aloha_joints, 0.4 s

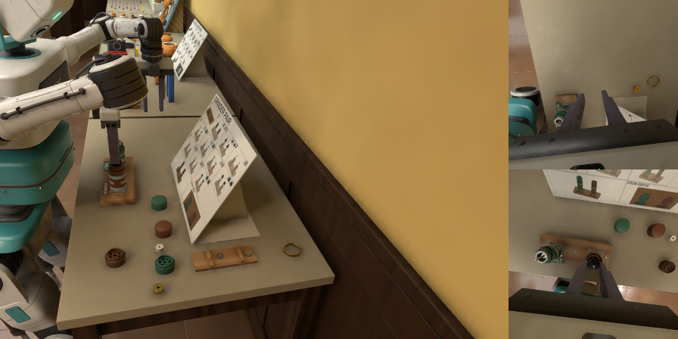R joints 112 3 -95 116 -72 77 100, 256 45 133, 0 0 -100, 17 -99 0, 30. L joints 113 72 -94 126 -73 101 -21, 340 300 183, 0 0 -100, 97 25 0, 41. Torso joints 362. Base. Camera 473 -932 693, 17 84 -51, 99 -13 11
[1.976, 1.259, -1.635, 2.192, -1.278, 1.756, -0.359, 0.32, 1.956, 0.055, -1.659, 2.027, -1.249, 1.348, 1.753, 0.23, 0.362, 0.000, 0.000, 0.000]

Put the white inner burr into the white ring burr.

[1.975, 1.259, -1.635, 2.191, -1.278, 1.756, -0.359, 0.32, 2.008, 0.074, -1.580, 1.993, -1.161, 1.417, 1.720, 0.23, 0.362, 0.000, 0.000, 0.000]
